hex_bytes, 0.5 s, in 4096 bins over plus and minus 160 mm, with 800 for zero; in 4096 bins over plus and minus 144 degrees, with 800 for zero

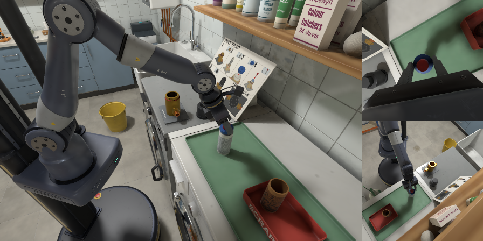R 149 457 514, 44 89 7, 16 0 -99, 50. Base. Camera 1448, -2 64 77, 100 4 0

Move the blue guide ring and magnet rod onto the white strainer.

7B87FD805800800800A32800800800
